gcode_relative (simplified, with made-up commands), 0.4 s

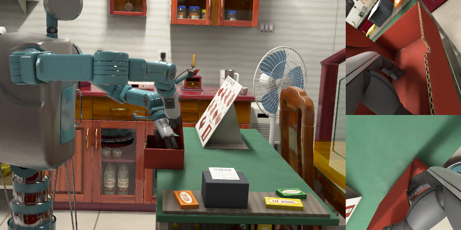R 519 34 205, 12 96 -26, 6 -27 -96, 70, tips 17 4 124, 18 90 125, 4 88 125. L 481 118 15, 11 4 -99, -52 86 -2, 92, tips 13 8 123, 20 -98 125, 4 -99 125. Base. Camera 565 -1669 510, -4 98 -19, 100 4 4

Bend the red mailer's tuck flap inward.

T1 G91 G1 X-8.4 Y0.1 Z-32.8 A-1.2 B-12.0 C3.7 S55.1
T1 M100 (thumb) -1.1 0.1 -0.2
T1 M100 (index) 1.3 -2.2 0.8
T2 G91 G1 X0.0 Y0.0 Z0.0 A0.0 B0.0 C0.0 S77.3
